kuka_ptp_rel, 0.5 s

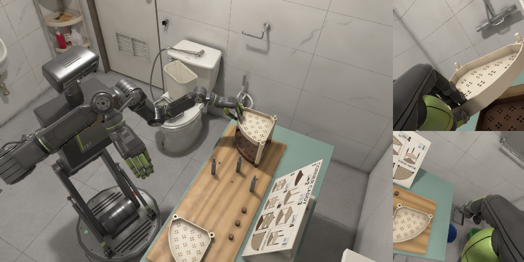R joints 133 20 -85 93 -84 97 -107, 426 -21 492, 0 0 -100, 100 0 0, 96, tips 15 -12 123, 21 106 124, 4 106 125, -13 107 122, -28 104 102. L joints -8 25 53 120 26 -63 8, 365 603 181, 47 26 -85, -63 -57 -53, 2, tips 15 -37 124, 22 -54 127, 4 -54 125, -12 -55 122, -27 -48 109. Torso joints 430. Base. Camera 992 -341 1338, -46 48 -75, 72 70 0

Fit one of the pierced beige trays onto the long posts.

L: PTP_REL {A1 1.78, A2 6.05, A3 0.02, A4 1.26, A5 2.86, A6 -7.99, A7 1.78}
L: GRIP(40.5)
L: SET_thumb({thumb_x -0.8, thumb_y 21.2, thumb_z 0.3})
L: SET_index({index_x -0.9, index_y -22.5, index_z -0.3})
L: SET_middle({middle_x -0.1, middle_y -17.7, middle_z 0.0})
L: SET_ring({ring_x -0.2, ring_y -19.2, ring_z 0.5})
L: SET_little({little_x -0.7, little_y -27.9, little_z 0.3})
